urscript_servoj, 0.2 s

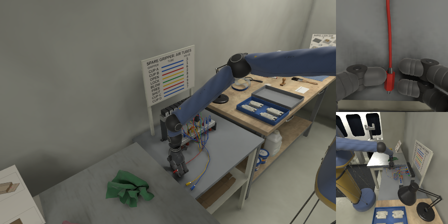R joints 81 -3 -122 70 -58 1 -7, 753 146 5, 0 0 -100, -99 13 0, 14, tips 0 -19 158, 15 18 160, -15 18 160. Torso joints 942. Base. Camera 175 684 941, 63 -55 -54, -69 -72 -7
servoj([1.4067, -0.0493, -2.1215, 1.2170, -1.0179, 0.0198, -0.1225])
rq_move(231)
set_thumb([0.000, -0.019, 0.158])
set_index([0.015, 0.018, 0.160])
set_middle([-0.015, 0.018, 0.160])
set_torso([0.942])
set_base([0.000, 0.000, 0.0000])

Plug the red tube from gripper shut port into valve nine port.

rq_move(248)
set_thumb([0.000, -0.014, 0.158])
set_index([0.015, 0.013, 0.160])
set_middle([-0.015, 0.013, 0.160])
set_base([0.000, 0.000, -0.0001])
